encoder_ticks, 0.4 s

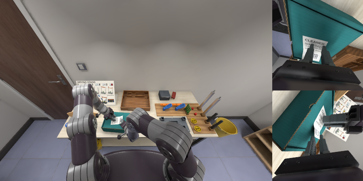R joints -48 35 63 81 16 -58 64, 422 121 126, 72 45 -53, 17 62 77, 16. L joints 15 59 4 101 -131 -30 34, 462 209 106, 2 -38 -92, 100 9 -2, 28. Torso joints 819. Base. Camera 40 0 899, 71 0 -71, 0 -100 0
1505,2449,2762,2971,2230,1388,2771,16,2222,2720,2088,3202,556,1707,2436,28,819,0,0,2048

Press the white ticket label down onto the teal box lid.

1532,2318,2816,3109,2195,1330,2787,16,2165,2691,2107,3233,618,1733,2430,28,819,0,0,2048
